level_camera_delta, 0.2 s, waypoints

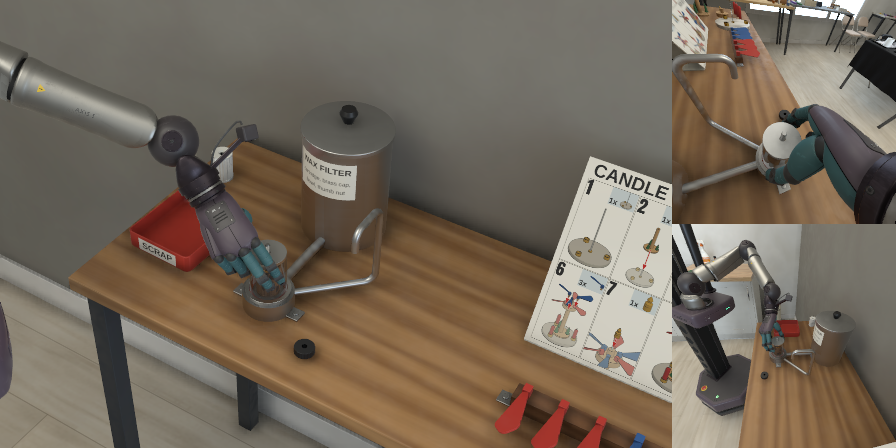R -76 1046 1143, 41 90 16, 35 0 -93, 70, tips 15 4 125, 24 89 126, 6 88 125, -10 40 66, -21 39 60. Base. Camera 1133, 2 64 76, 100 -3 0

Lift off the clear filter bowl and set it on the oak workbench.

R500500500500500500494t500503500i500497500m500495500r500500500l500500500 B500500500
